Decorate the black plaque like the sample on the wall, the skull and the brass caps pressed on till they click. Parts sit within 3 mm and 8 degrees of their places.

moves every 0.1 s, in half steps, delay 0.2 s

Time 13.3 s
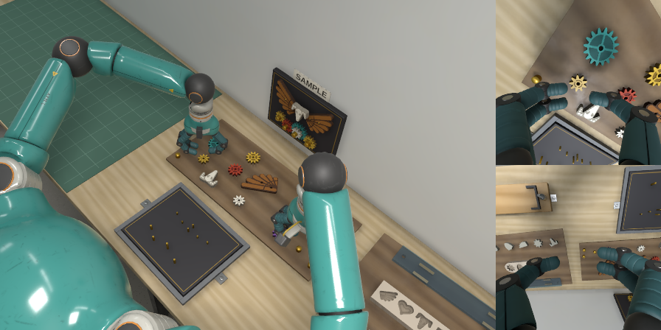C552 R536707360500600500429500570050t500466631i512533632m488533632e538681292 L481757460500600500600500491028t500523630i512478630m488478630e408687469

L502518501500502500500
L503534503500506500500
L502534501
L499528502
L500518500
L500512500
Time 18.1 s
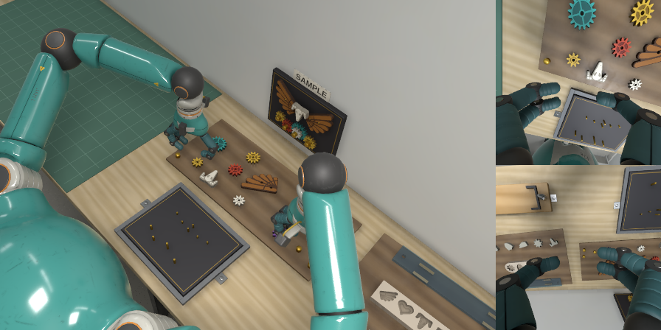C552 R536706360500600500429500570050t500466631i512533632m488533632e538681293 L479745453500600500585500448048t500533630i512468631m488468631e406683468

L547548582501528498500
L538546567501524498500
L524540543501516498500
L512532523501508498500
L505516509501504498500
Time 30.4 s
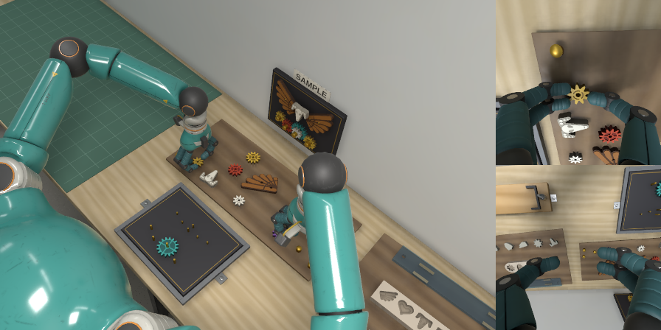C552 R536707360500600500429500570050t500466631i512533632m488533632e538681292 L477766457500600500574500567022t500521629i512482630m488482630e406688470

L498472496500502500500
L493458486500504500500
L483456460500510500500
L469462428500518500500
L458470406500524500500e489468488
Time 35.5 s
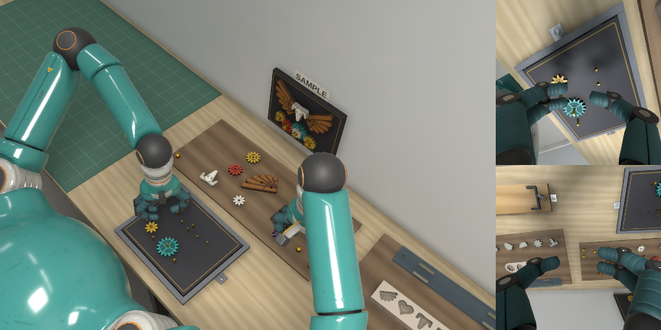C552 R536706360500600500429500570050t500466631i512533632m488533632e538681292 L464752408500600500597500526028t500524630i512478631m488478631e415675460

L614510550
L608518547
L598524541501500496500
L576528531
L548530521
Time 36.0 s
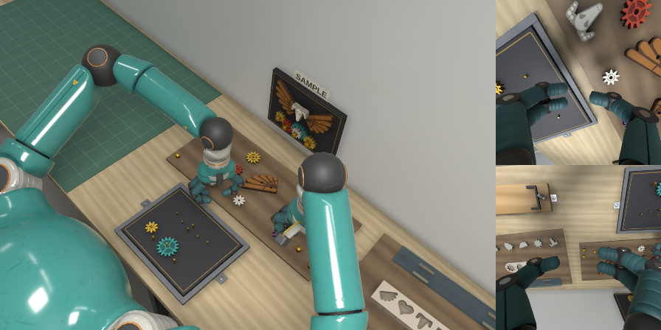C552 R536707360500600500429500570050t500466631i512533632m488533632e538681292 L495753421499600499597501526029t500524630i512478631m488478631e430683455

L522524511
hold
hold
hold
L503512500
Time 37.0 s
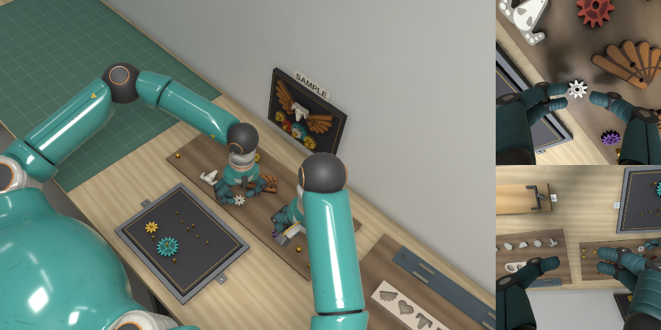C552 R536707360500600500429500570050t500466631i512533632m488533632e538681292 L507763426500600500597500526029t500524630i512478631m488478631e438691452

hold
hold
hold
Lt500493500i500505500m500506500
hold
Li500505500m500506500
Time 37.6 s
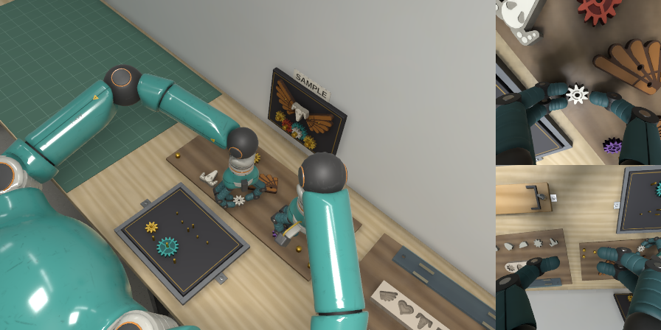C552 R536707360500600500429500570050t500466631i512533632m488533632e538681292 L507766426500600500597500526029t500524630i512478631m488478631e439692452

Lt500500498i500501499m500501499
Lt500498497i500502499m500503498
Lt500495496i500503498m500504497
L500496500
L500484500t500494497i500504498
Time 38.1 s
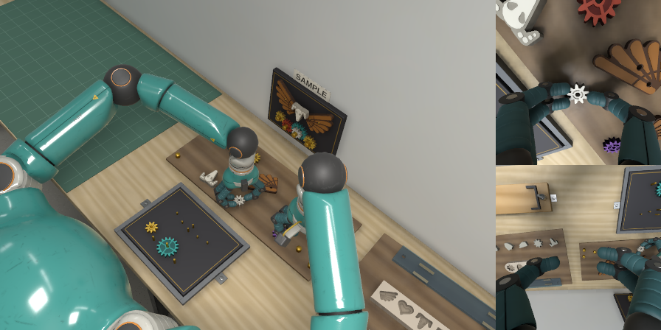C552 R536707360500600500429500570050t500466631i512533632m488533632e538681292 L507766426500600500597500526022t500520630i512482631m488482631e439692452

L495468493m500505498e488474498
L483454483
L459452464
L432460441
L413472426
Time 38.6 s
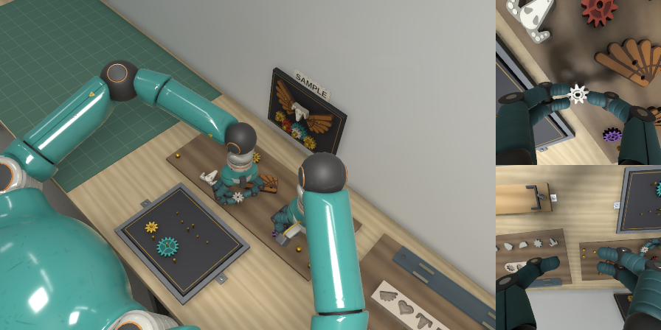C552 R536707360500600500429500570050t500466631i512533632m488533632e538681293 L505760424500600501597500525022t500520630i512482631m488482631e437688452

L405482420
L407488418e474460497
L407494418499498502500e483462489
L413502423e492472488
L425508436e500482487
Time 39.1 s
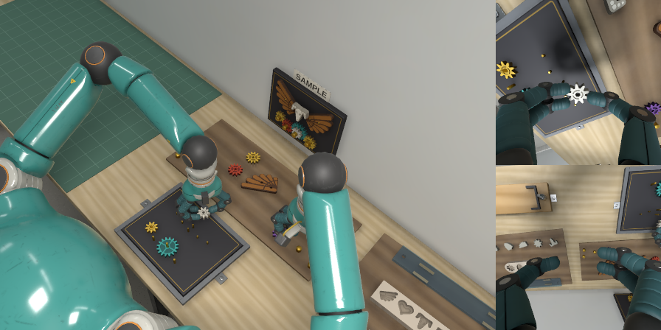C552 R536707360500600500429500570050t500466631i512533632m488533632e538681292 L480752403501600501597499526022t500520630i512482631m488482631e428675453

L446514453e506488487
L469518472
L485514487
L494506495499500502500
hold
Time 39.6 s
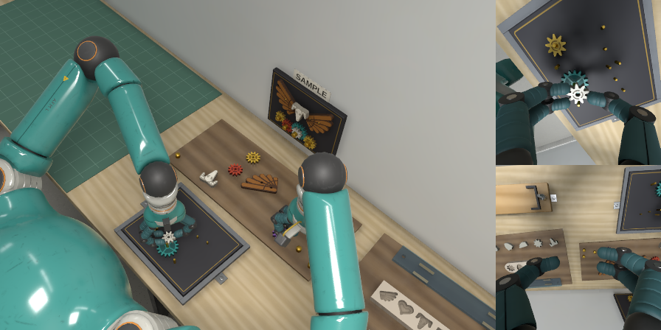C552 R536707360500600500429500570050t500466631i512533632m488533632e538681293 L465755390501600501596499526022t500520630i512482631m488482631e429672450

hold
hold
L502502501502502501500
L501506498503502503500
L501508498
L500508500
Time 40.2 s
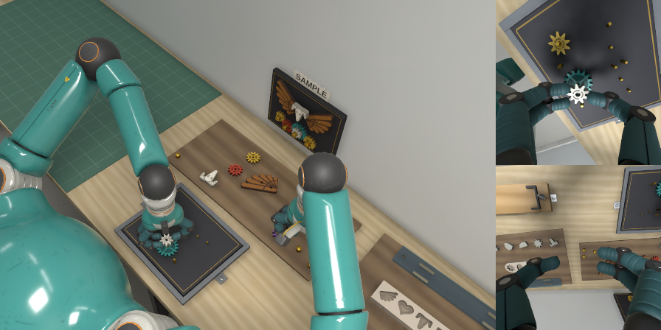C552 R536707360500600500429500570050t500466631i512533632m488533632e538681293 L465756390500600501597500526022t500520630i512482631m488482631e429672450

L500508500
L500510500
L500512500
L500516500
L500518500
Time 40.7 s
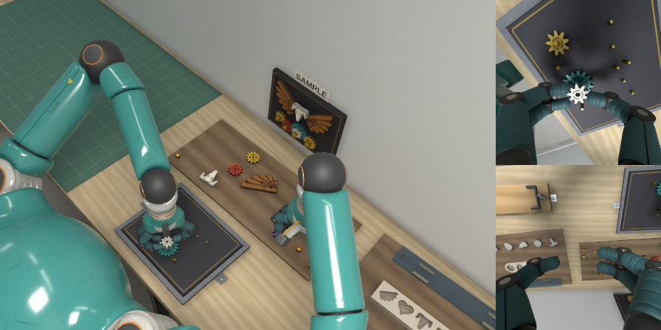C552 R536707360500600500429500570050t500466631i512533632m488533632e538681293 L465758389499600502597500525022t500520630i512482630m488482631e431673449

L502516501
L500510500
hold
hold
Lt500496498i500503499m500504499
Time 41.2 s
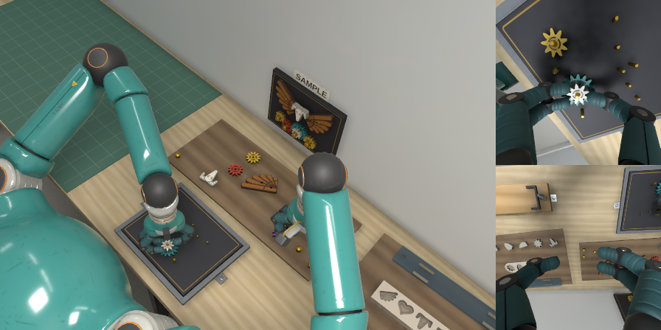C552 R536707360500600500429500570050t500466631i512533632m488533632e538681293 L465762389499600502597500525022t500520630i512481630m488482631e432675449

Lt500498500i500501500m500501500
Lt500501500i500499500m500499500
Lt500502500i500498500m500498500
Lt500504500i500496500m500496500
Lt500507500i500493500m500492500
Li500494500
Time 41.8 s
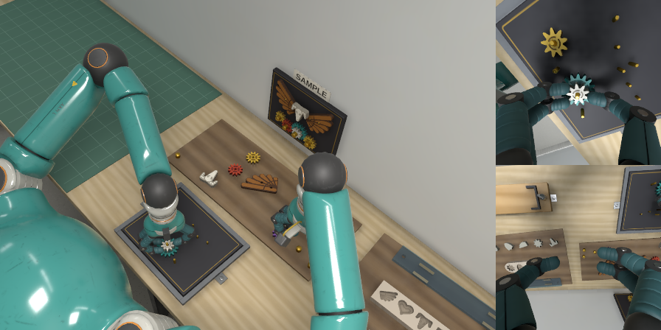C552 R536707360500600500429500570050t500466631i512533632m488533632e538681293 L465762389499600502597500525025t500522630i512480631m488480631e432675449

hold
hold
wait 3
L500496500
L500484500
L503470505
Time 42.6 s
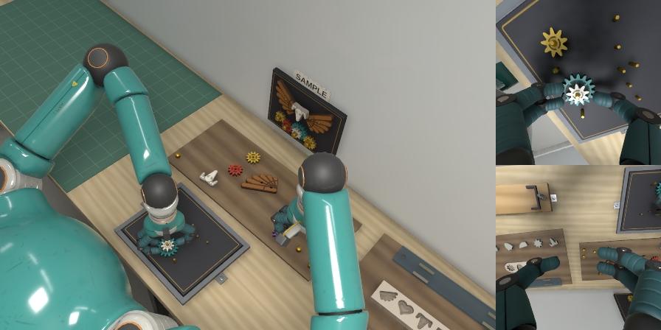C552 R536707360500600500429500570050t500466631i512533632m488533632e538681293 L465762389499600502597500525038t500528630i512474631m488473631e432675449

L515460523500488500500
L529456544500474500500
L546466574500458500500e464492522
L559482595500446500500e468500523
L566492603500440500500
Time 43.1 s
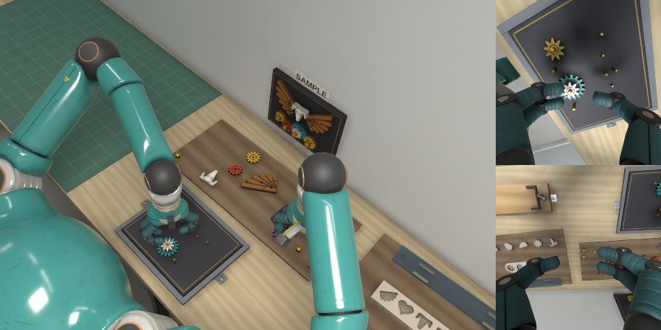C552 R536707360500600500429500570050t500466631i512533632m488533632e538681293 L468754394499600501594500534038t500528630i512474631m488473631e427672451

L566498606500440500500
L566504606501440498500
L566506606501440498500
L564510604501440498500
L564514602501442498500e523522498
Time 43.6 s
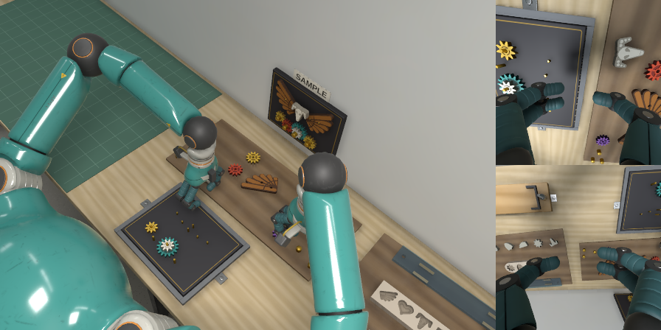C552 R536707360500600500429500570050t500466631i512533632m488533632e538681292 L485751422499600500562501578038t500528630i512474631m488473631e422676457

L559520592501448498500e528524494
L551524580501454498500
L534526556501468498500
L520524529501482498500
L510514513
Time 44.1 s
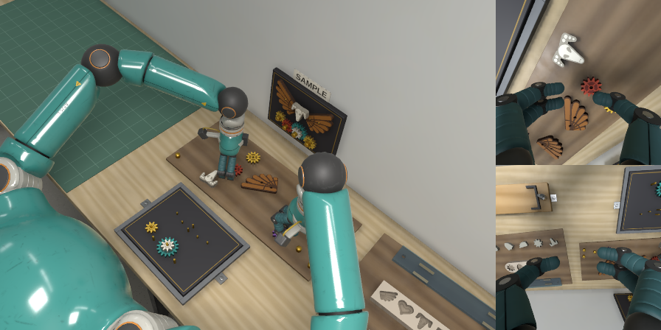C552 R536706360500600500429500570050t500466631i512533632m488533632e538681292 L501756448499600499515501599038t500528630i512474631m488473631e429683457

L502504504501498498500
L500500500
hold
L500502500
L498512499
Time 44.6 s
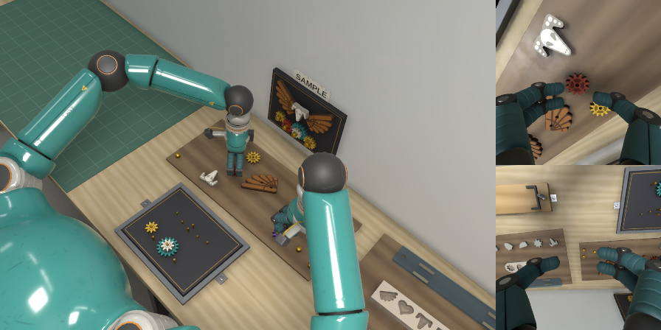C552 R536707360500600500429500570050t500466631i512533632m488533632e538681292 L504759452500600500507500600038t500528630i512474631m488473631e431686457

L497524500502502501500
L497526500
L498524499
L500518500
L500512500
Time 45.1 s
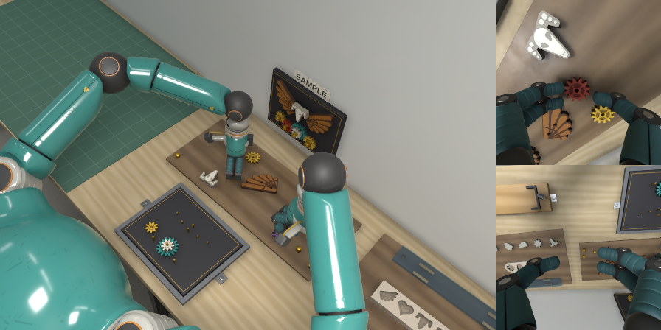C552 R536707360500600500429500570050t500466631i512533632m488533632e538681292 L503764452500600501508499600038t500528630i512474631m488473631e431688457

L500506500
hold
hold
Lt500494500i500504500m500505500
Li500505500
Lt500495500i500505500m500505500
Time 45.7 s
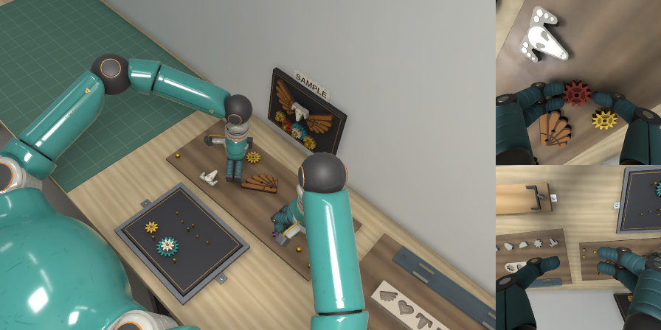C552 R536707360500600500429500570050t500466631i512533632m488533632e538681292 L503766452500600500508500600035t500527630i512474631m488474631e431689458

Lt500502500i500505500m500505500
Li500505500m500505500
Li500505500m500505500
Li500505500m500505500
Li500499500m500505500
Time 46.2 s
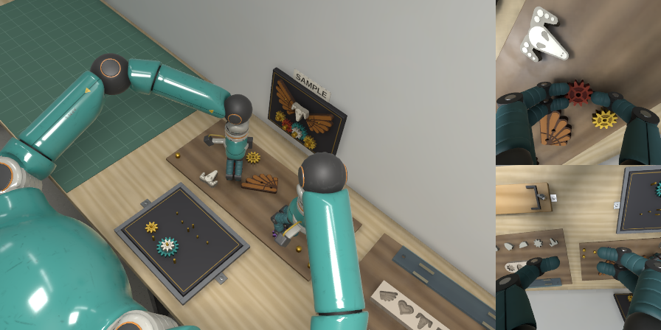C552 R536707360500600500429500570050t500466631i512533632m488533632e538681292 L503766452500600500508500600028t500527630i512481631m488481631e431689458

Lt500496498i500501499m500501499
Lt500494498i500502499m500502499
Lt500493497i500503498m500503498
Li500504499
L500500500
L501492498
L500480497t500493497i500504498
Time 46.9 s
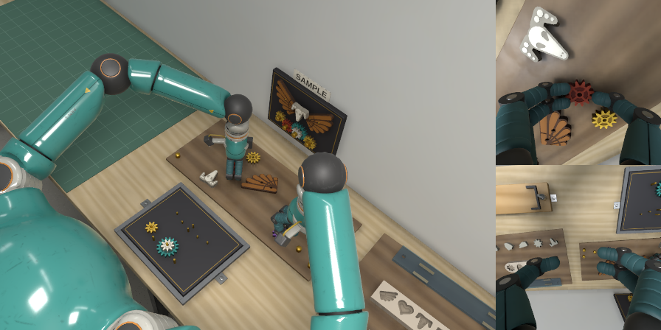C552 R536707360500600500429500570050t500466631i512533632m488533632e538681292 L503766452500600500508500600028t500527630i512482631m488482631e431689458

L492464491500504500500m500504498
L481456479500512500500i500505498
L460458451500526500500
L440466425500538500500
L429476413500544500500m500505498e454458506
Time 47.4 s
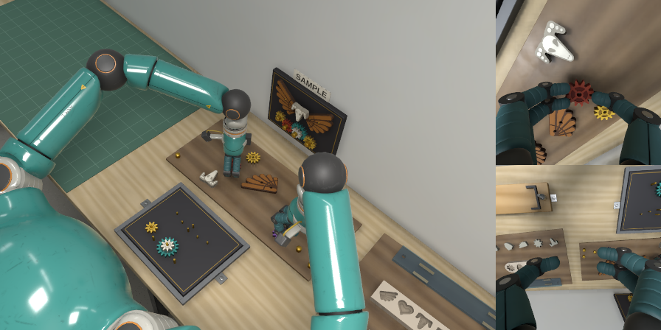C552 R536707360500600500429500570050t500466631i512533632m488533632e538681292 L501759450500600501512499599028t500527630i512481631m488482631e429685458

L424484412500546500500t500492497e461466504
L423488411499546502500e466474503
L424490410497546500500i500506497e474478500
L426496411499548502500e484480497
L424498410499548502500e494482492
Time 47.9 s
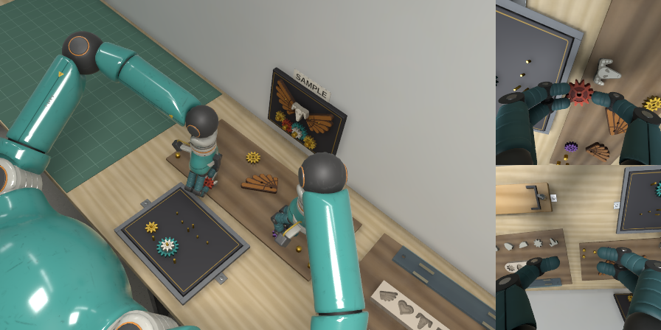C552 R536707360500600500429500570050t500466631i512533632m488533632e538681293 L481753425501600501553499585028t500526630i512481631m488481631e416674459

L424502410499546502500e502484488
L426506414499544502500e510486485
L440510428499538502500e517488483
L453516444499530502500
L474522468499516502500
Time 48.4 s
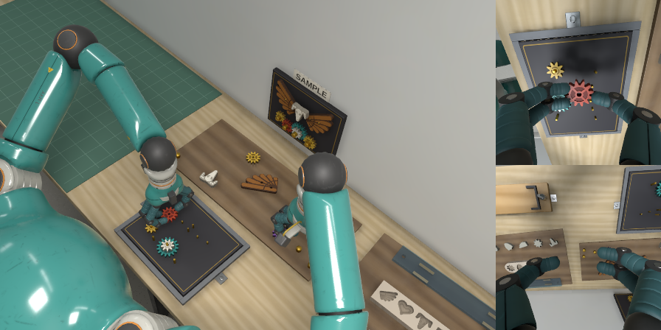C552 R536707360500600500429500570050t500466631i512533632m488533632e538681292 L460753401501600501584499554028t500526630i512481631m488482631e418669456

L490526490
L500516500
L500506500
hold
L500500500
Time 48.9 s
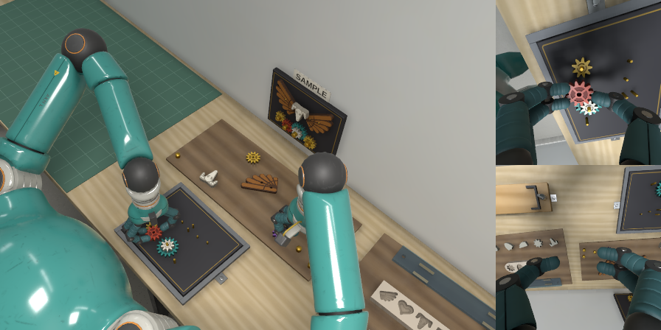C552 R536707360500600500429500570050t500466631i512533632m488533632e538681293 L456758395500600500589500545028t500526630i512481631m488482631e421670454

hold
L498502499500502500500
L494504498502502501500
L496506499
L500508500
L500508500
L500508500
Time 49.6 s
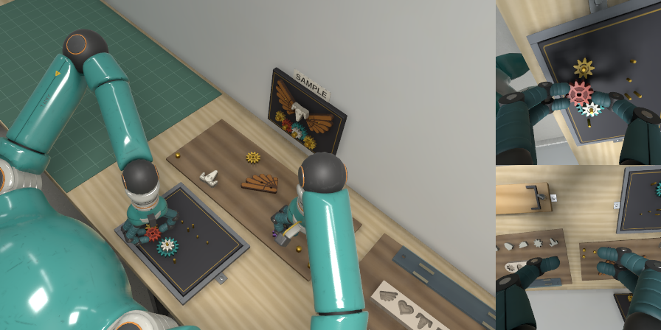C552 R536707360500600500429500570050t500466631i512533632m488533632e538681293 L455759395500600501590500544028t500526630i512481631m488482631e422671454

L500512500
L500516500
L500518500
L500516500
L500510500
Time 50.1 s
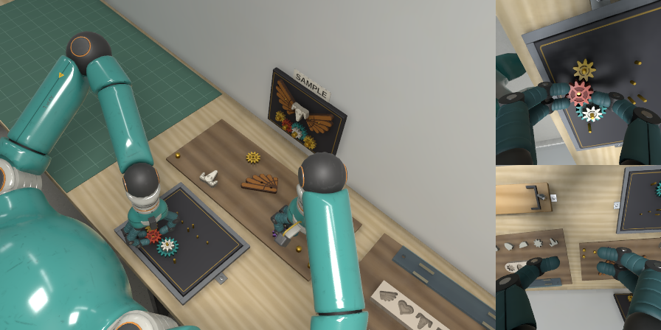C552 R536707360500600500429500570050t500466631i512533632m488533632e538681293 L455762395500600501590500544028t500526630i512481631m488481631e423672454

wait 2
Lt500494498i500505498m500504498
Lt500498499i500502499m500501499
Lt500501500i500499500m500499500
Lt500502500i500498500m500498500
Lt500504500i500496500m500496500
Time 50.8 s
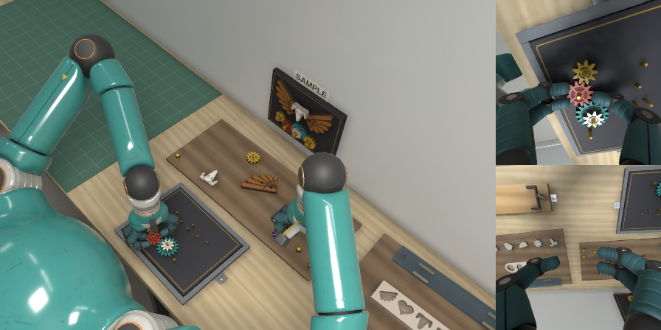C552 R536707360500600500429500570050t500466631i512533632m488533632e538681293 L455764395500600501590500544028t500526630i512481631m488481631e425673454

Lt500505500i500492500m500492500
Lt500501500i500494500
hold
Lt500498499
Lt500498499
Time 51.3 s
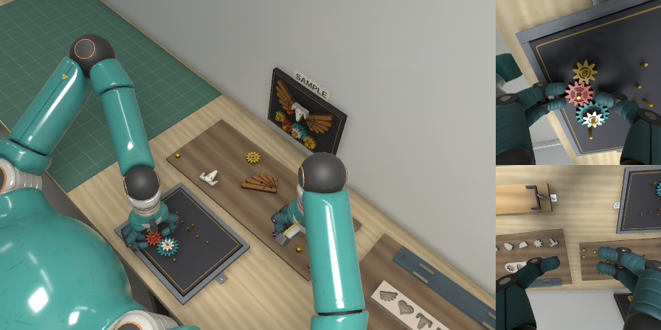C552 R536707360500600500429500570050t500466631i512533632m488533632e538681293 L455764395500600501590500544039t500531630i512475631m488475631e424673454

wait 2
L500496500
L500486500
L502472501
L508456509
L521448522499496502500e468480505
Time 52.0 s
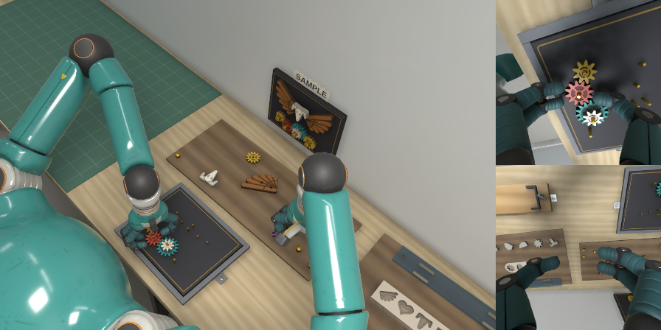C552 R536707360500600500429500570050t500466631i512533632m488533632e538681293 L455762395500600501590500545038t500528629i512474631m488473631e423672454

L546458548500488500500
L567476573500482500500
L575488585500480500500
L577494589500478500500e500520513
L578498587501478498500e506518508
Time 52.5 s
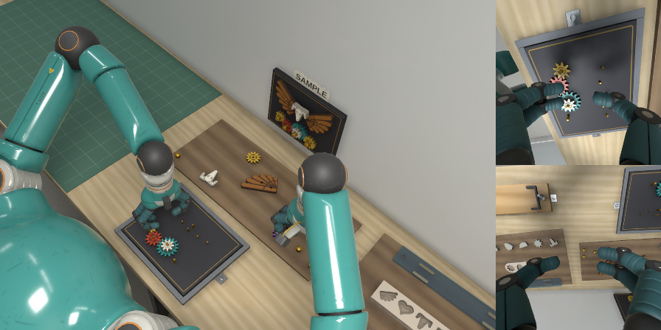C552 R536707360500600500429500570050t500466631i512533632m488533632e538681293 L464752405499600501586500551038t500528629i512473631m488473631e417671457

L578500587501478498500e515520504
L577502586501478498500e523522501
L578504587501478498500e530526498
L578506587501480498500e536528494
L580508586501480498500e540530489
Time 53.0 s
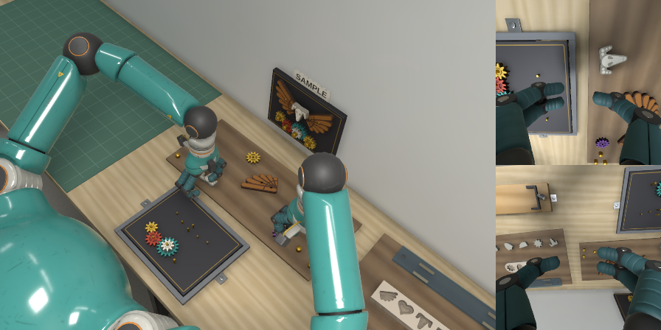C552 R536706360500600500429500570050t500466631i512533632m488533632e538681293 L487751431499600500572501570038t500528629i512473631m488473631e421679459

L578512585501478498500e551534482
L578514585503478497500
L569518577503482497500
L559522564501484498500
L540522543501488498500
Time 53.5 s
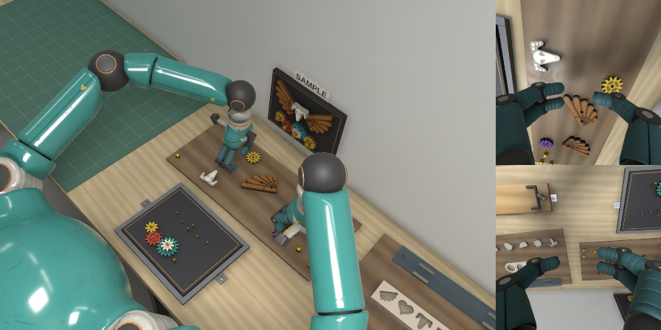C552 R536707360500600500429500570050t500466631i512533632m488533632e538681293 L508754455499600500557501582038t500528629i512473631m488473631e436689454

L524520525
L511512512
hold
L501500498501498498500
hold
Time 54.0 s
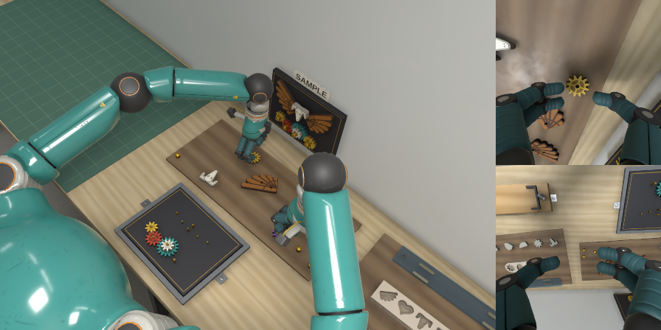C552 R536707360500600500429500570050t500466631i512533632m488533632e538681293 L515759463500600499551501586038t500528629i512473631m488473631e442696450

L500500500500500500500
L500500500
hold
L500502500
L500512500
L501522498
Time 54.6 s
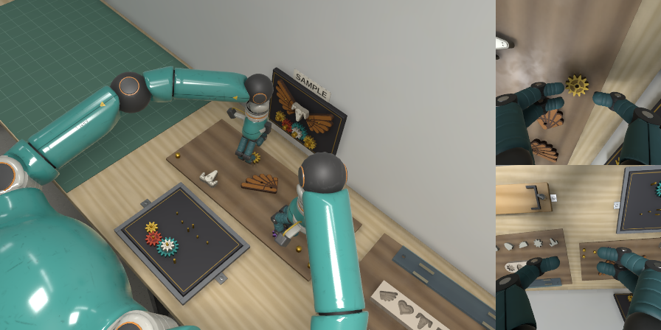C552 R536707360500600500429500570050t500466631i512533632m488533632e538681293 L516759463500600500551500586038t500528629i512473631m488473631e442696450

L501526498
L500524500
L499518502
L500512500
L500506500
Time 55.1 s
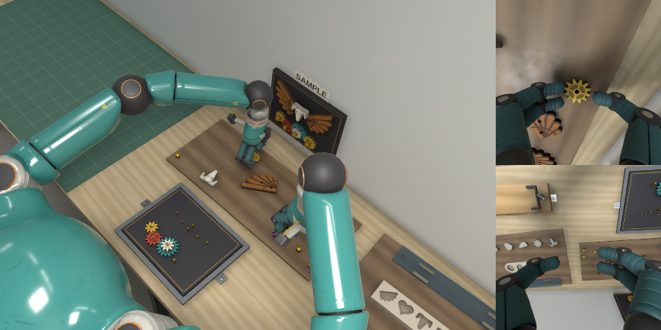C552 R536707360500600500429500570050t500466631i512533632m488533632e538681293 L516765463500600500551500586038t500528629i512473631m488473631e442699451

hold
hold
Lt500496500i500505499m500505499
L500500500t500495500m500506499
Li500505500
Lt500497500i500505500m500505500
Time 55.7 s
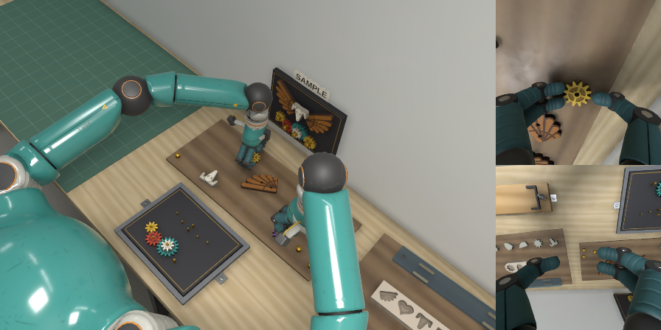C552 R536707360500600500429500570050t500466631i512533632m488533632e538681293 L516766463500600500551500586032t500525629i512477630m488476631e442699451

Lt500503500i500505500m500505500
Lt500501500i500501500m500501500
Lt500498498i500501499m500500499
Lt500495498i500502499m500501499
L500500500i500503498m500503498
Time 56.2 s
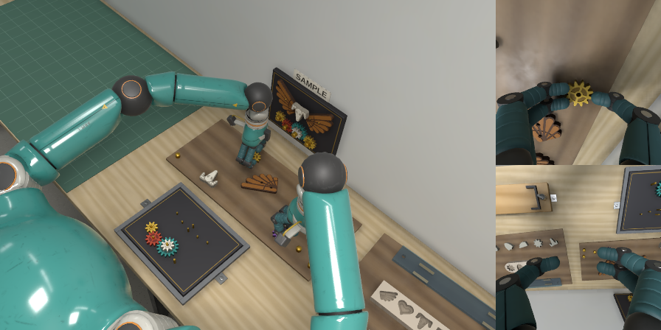C552 R536707360500600500429500570050t500466631i512533632m488533632e538681293 L516766463500600500551500586029t500526630i512480631m488480631e442699451

L500490500
L498476496t500494498i500505498m500505498
L491462485m500505499
L481458466500502500500
L467462437500506500500
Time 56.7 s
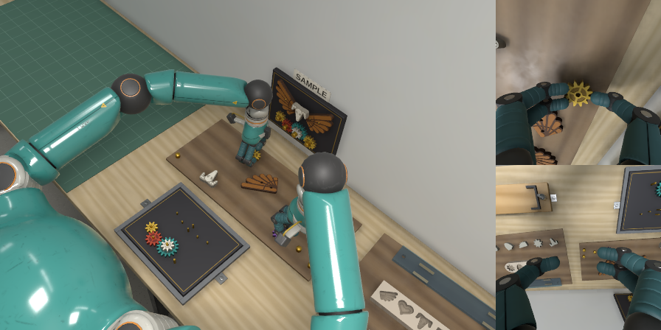C552 R536707360500600500429500570050t500466631i512533632m488533632e538681293 L515762462500600500550500586028t500525630i512480630m488480630e442698451

L451470411499508502500
L441478398499508502500
L440484394499508502500e466450503
L439488391499510502500
L441492392499510502500
